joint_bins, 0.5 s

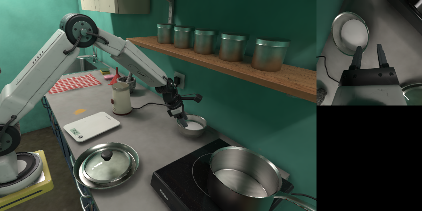R joints 1 40 91 -29 23 -112, 700 -46 108, 46 -20 -86, -66 -73 -19, 35. Camera 195 -538 534, 53 72 -46, 81 -58 3

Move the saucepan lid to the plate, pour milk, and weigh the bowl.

130 135 120 136 128 118 133
